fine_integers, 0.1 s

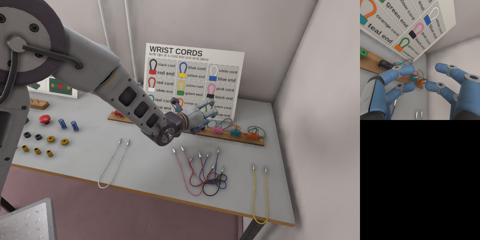R 984 179 135, 90 26 -35, 42 -29 86, 39, tips 18 -17 131, 18 37 138, -18 17 130, -18 -17 131. Camera 601 -259 622, 38 63 -67, 87 -49 3
98369,17922,13547,16843,14899,14105,3850,1814,-1709,13058,1842,3741,13813,-1842,1705,13033,-1842,-1732,13072

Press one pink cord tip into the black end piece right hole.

97403,18146,14692,14185,17500,11608,3674,1812,-1750,13094,1842,3492,13414,-1842,1779,13026,-1842,-1740,13066
